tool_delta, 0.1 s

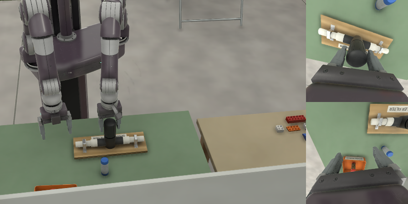R -313 1160 1170, 2 100 -5, 93 0 36, 92. L -115 1228 1286, 0 100 1, -96 0 -30, 62. Base. Camera 1353, 4 64 76, 100 -6 0

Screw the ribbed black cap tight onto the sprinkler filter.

L500501502501500452500 B500500500
